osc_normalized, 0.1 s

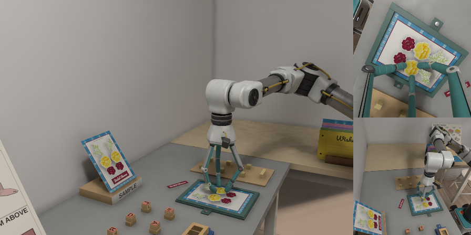R 623 30 24, 0 0 -100, 100 9 0, 27, tips 0 -21 199, 17 10 199, -17 9 199. Base. Camera 244 818 464, 55 -80 -24, -83 -56 -1

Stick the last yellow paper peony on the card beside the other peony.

[0.000, 0.000, -0.006, 0.000, 0.000, 0.000, 0.57, 0.000, -0.025, 0.000, 0.031, 0.012, 0.000, -0.031, 0.019, 0.000, 0.000, 0.000, 0.000]
